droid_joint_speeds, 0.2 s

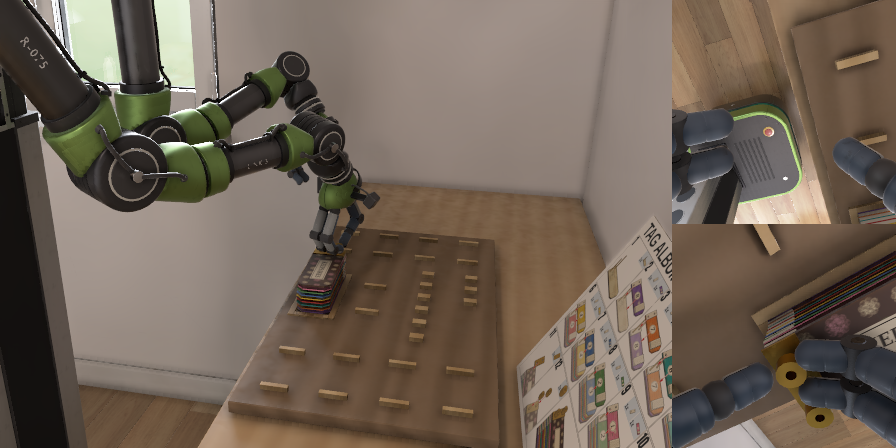R joints -55 23 70 9 -54 166, 413 274 81, 0 0 -100, -40 -91 0, 12, tips 0 -14 128, 12 14 130, -12 15 131. L joints 59 -6 115 40 -99 110, 319 483 131, 0 0 -100, 93 -36 0, 53, tips 0 36 133, 12 -35 134, -12 -35 134. Torso joints 732. Base. Camera 638 -836 583, -19 91 -37, 98 21 1

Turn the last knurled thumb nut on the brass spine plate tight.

[0.18, 0.10, -0.17, 1.13, -0.37, -1.87, 0.91, 0.000, 0.000, 0.000, 0.000, 0.000, 0.000, 0.000, 0.000, 0.000, 0.00, 0.00, 0.00, 0.00, 0.00, 0.00, 0.58, 0.000, 0.000, 0.000, 0.000, 0.000, 0.000, 0.000, 0.000, 0.000, 0.000, 0.000, 0.000, 0.00]
